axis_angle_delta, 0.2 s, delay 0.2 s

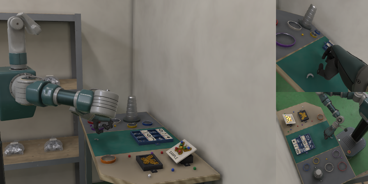R 441 -75 40, 26 6 -96, 96 6 26, 8, tips 18 30 106, 18 64 108, 7 44 74, -10 40 66, -21 39 60. Base. Camera -127 -1411 573, 48 85 -22, 87 -49 1

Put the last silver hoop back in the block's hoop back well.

position: -4.1 0.7 -2.0; rotation: -0.26 0.92 0.29 15.8; gripper: 0.8; thumb: 0.0 -0.1 0.1; index: 0.0 0.0 0.0; middle: 0.0 0.0 0.0; ring: 0.0 0.0 0.0; little: 0.0 0.0 0.0
base: 0.0 0.0 0.0
